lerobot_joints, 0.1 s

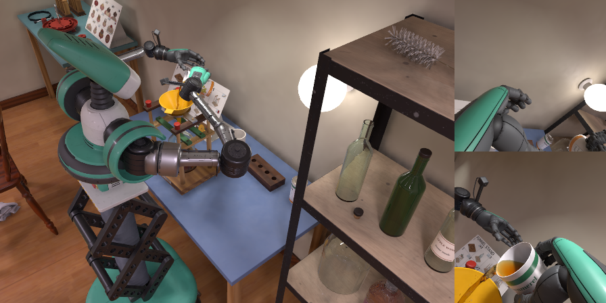R joints 84 39 -73 128 36 -52 66, 440 86 1201, 36 48 -80, 67 47 58, 56, tips 16 10 124, 21 80 125, 4 82 126, -13 82 122, -28 78 110. L joints 32 70 -22 99 136 -42 22, 525 235 1192, 0 -98 -21, -100 0 0, 84, tips 15 3 125, 21 -97 126, 4 -96 126, -12 -97 122, -28 -96 107. Torso joints 325. Base. Camera -311 -1083 2045, 46 59 -66, 79 -61 1
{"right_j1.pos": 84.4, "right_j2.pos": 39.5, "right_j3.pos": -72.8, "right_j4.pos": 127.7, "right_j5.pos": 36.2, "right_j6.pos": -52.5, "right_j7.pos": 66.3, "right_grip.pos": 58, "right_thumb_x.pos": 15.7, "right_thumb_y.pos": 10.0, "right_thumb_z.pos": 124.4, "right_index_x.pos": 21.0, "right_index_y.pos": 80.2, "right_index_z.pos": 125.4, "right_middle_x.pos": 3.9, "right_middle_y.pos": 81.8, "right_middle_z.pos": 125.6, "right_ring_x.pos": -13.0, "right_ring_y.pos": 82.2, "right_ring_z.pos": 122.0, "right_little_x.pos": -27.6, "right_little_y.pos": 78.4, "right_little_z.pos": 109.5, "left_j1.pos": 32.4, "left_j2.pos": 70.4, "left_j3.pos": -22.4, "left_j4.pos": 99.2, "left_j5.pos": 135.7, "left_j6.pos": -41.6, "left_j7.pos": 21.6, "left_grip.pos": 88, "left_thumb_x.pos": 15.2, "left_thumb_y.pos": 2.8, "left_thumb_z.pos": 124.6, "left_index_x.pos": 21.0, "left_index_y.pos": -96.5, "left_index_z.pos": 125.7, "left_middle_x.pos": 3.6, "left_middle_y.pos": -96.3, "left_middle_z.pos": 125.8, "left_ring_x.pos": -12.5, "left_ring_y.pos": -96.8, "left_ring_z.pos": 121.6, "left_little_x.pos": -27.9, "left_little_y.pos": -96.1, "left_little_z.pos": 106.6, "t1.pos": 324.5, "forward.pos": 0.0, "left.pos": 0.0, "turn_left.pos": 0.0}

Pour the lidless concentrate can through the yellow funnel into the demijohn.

{"right_j1.pos": 84.6, "right_j2.pos": 39.3, "right_j3.pos": -73.1, "right_j4.pos": 128.0, "right_j5.pos": 35.4, "right_j6.pos": -52.9, "right_j7.pos": 65.9, "right_grip.pos": 43, "right_thumb_x.pos": 17.0, "right_thumb_y.pos": 40.7, "right_thumb_z.pos": 118.4, "right_index_x.pos": 20.7, "right_index_y.pos": 64.1, "right_index_z.pos": 123.2, "right_middle_x.pos": 4.2, "right_middle_y.pos": 70.2, "right_middle_z.pos": 123.3, "right_ring_x.pos": -12.6, "right_ring_y.pos": 79.7, "right_ring_z.pos": 121.6, "right_little_x.pos": -27.7, "right_little_y.pos": 78.9, "right_little_z.pos": 109.4, "left_j1.pos": 32.4, "left_j2.pos": 70.5, "left_j3.pos": -22.4, "left_j4.pos": 99.3, "left_j5.pos": 135.7, "left_j6.pos": -41.5, "left_j7.pos": 21.5, "left_grip.pos": 88, "left_thumb_x.pos": 15.7, "left_thumb_y.pos": 3.2, "left_thumb_z.pos": 124.5, "left_index_x.pos": 21.1, "left_index_y.pos": -97.1, "left_index_z.pos": 125.8, "left_middle_x.pos": 4.4, "left_middle_y.pos": -97.0, "left_middle_z.pos": 125.7, "left_ring_x.pos": -12.9, "left_ring_y.pos": -96.5, "left_ring_z.pos": 121.6, "left_little_x.pos": -28.1, "left_little_y.pos": -97.2, "left_little_z.pos": 106.4, "t1.pos": 324.6, "forward.pos": 0.0, "left.pos": 0.0, "turn_left.pos": 0.0}
